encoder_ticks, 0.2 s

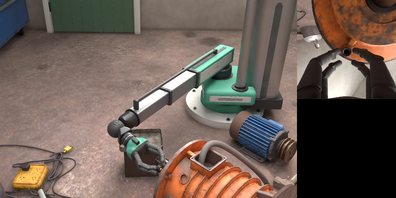R joints -56 210 210 80 -81 -163, 382 908 299, -72 67 -18, -69 -67 26, 28, tips 19 -22 147, 18 23 146, -18 20 146, -18 -21 146. Torso joints 13. Camera 349 1907 1184, 6 -86 -51, -100 -6 -1
1416,210,210,2955,1121,191,28,19,-22,147,18,23,146,-18,20,146,-18,-21,146,13

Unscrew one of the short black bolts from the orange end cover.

1417,213,213,2948,1118,390,28,18,-21,147,18,22,146,-18,22,146,-18,-21,147,13
